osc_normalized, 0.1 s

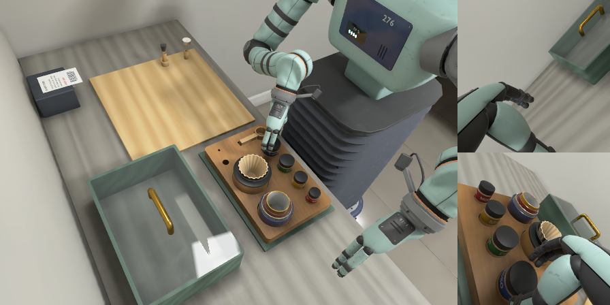R 363 19 846, -1 3 -100, 87 50 0, 54, tips 13 6 104, 20 72 105, 6 72 105. L 480 382 1000, 0 0 -100, -100 0 0, 81, tips 13 10 103, 18 -89 104, 3 -89 105. Base. Camera 815 417 1529, -37 -49 -79, -85 53 8

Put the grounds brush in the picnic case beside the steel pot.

[0.009, -0.058, 0.037, 0.000, 0.001, -0.007, -0.06, 0.000, 0.008, 0.000, 0.000, -0.008, 0.000, 0.000, -0.006, 0.000, 0.000, 0.000, 0.000, 0.000, 0.000, 0.000, -1.00, 0.000, 0.000, 0.000, 0.000, 0.000, 0.000, 0.000, 0.000, 0.000, 0.000, 0.000, 0.000]
